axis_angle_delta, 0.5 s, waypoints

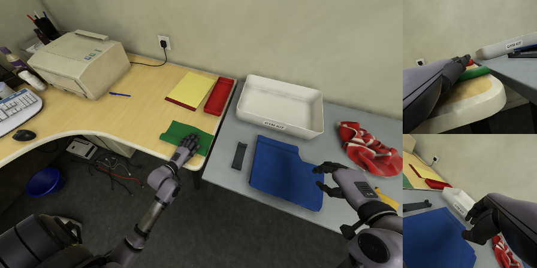R 539 -210 187, 33 23 -91, 76 51 40, 22, tips 15 28 124, 22 66 126, 5 65 125, -12 66 121, -32 66 110. L 457 232 -27, 60 -26 -75, -80 -26 -55, 29, tips 55 -104 74, 30 -143 97, 5 -153 102, -20 -144 98, -44 -122 85. Base. Camera 217 38 676, 44 29 -85, 55 -84 0

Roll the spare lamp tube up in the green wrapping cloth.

right position: 0.0 0.0 0.0; gripper: 2.3; thumb: 0.0 0.0 0.0; index: 0.0 0.0 0.0; middle: 0.0 0.0 0.0; ring: 0.0 0.0 0.0; little: 0.0 -0.1 0.0
left position: 4.9 0.9 0.2; rotation: -0.90 0.32 0.28 0.2; gripper: 2.9; thumb: 0.0 0.0 0.0; index: 0.0 0.0 0.0; ring: 0.0 0.0 0.0; little: 0.0 0.1 0.1
base: 0.0 0.0 0.0
